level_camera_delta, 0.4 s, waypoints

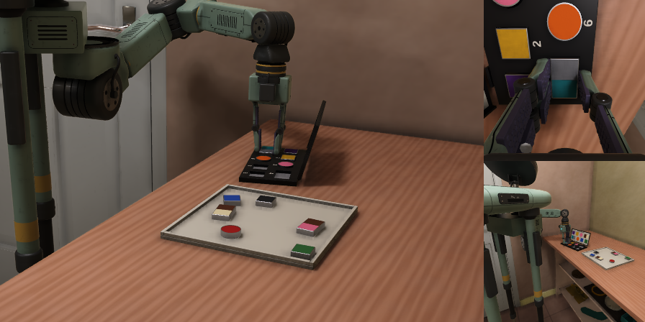R 66 427 1470, -1 100 -4, -98 0 18, 29. Base. Camera 1276, 1 30 95, 100 -2 0

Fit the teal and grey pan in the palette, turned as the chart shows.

R500500500500500500515 B500500500
